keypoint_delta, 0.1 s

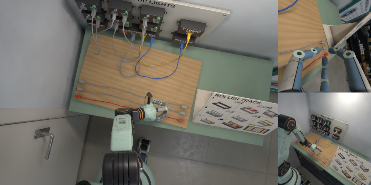R 157 1037 1, 83 54 17, 44 -43 -79, 26, tips 0 -21 146, 18 11 147, -18 11 146. Base. Camera 2015, 2 100 8, 100 -2 0

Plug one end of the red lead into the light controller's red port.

R522516487512498468497502470t500500500i500500500m499500500 B500500500
